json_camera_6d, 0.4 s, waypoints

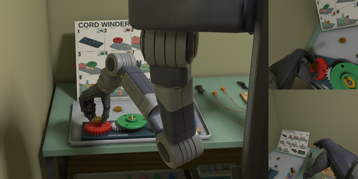R 365 -148 1362, -64 56 52, -2 -69 72, 96, tips 15 -12 123, 21 106 124, 4 106 125, -13 107 122, -28 104 102. L -115 88 1407, 2 92 40, 79 23 -57, 31, tips 15 -24 124, 24 -70 126, 6 -71 126, -10 -40 63, -22 -39 57. Base. Camera 1499, -1 -92 -40
{"right": {"position": [0.365, -0.148, 1.362], "rotation": [-0.767, -0.454, -0.454, -0.017, -0.693, 0.721], "gripper": 0.096, "thumb": [0.015, -0.012, 0.123], "index": [0.021, 0.106, 0.124], "middle": [0.004, 0.106, 0.125], "ring": [-0.013, 0.107, 0.122], "little": [-0.028, 0.104, 0.102]}, "left": {"position": [-0.115, 0.088, 1.407], "rotation": [0.614, -0.322, 0.721, 0.789, 0.233, -0.568], "gripper": 0.031, "thumb": [0.015, -0.024, 0.124], "index": [0.024, -0.070, 0.126], "middle": [0.006, -0.071, 0.126], "ring": [-0.010, -0.040, 0.063], "little": [-0.022, -0.039, 0.057]}, "base": [0.000, 0.000, 0.000]}

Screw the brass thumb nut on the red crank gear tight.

{"right": {"position": [0.366, -0.148, 1.362], "rotation": [-0.767, -0.454, -0.455, -0.017, -0.693, 0.720], "gripper": 0.096, "thumb": [0.015, -0.012, 0.123], "index": [0.021, 0.106, 0.124], "middle": [0.004, 0.106, 0.125], "ring": [-0.013, 0.107, 0.122], "little": [-0.028, 0.104, 0.102]}, "left": {"position": [-0.114, 0.087, 1.409], "rotation": [-0.272, -0.379, 0.885, 0.962, -0.117, 0.246], "gripper": 0.032, "thumb": [0.015, -0.024, 0.124], "index": [0.024, -0.070, 0.126], "middle": [0.006, -0.070, 0.126], "ring": [-0.010, -0.040, 0.066], "little": [-0.022, -0.039, 0.060]}, "base": [0.000, 0.000, 0.000]}
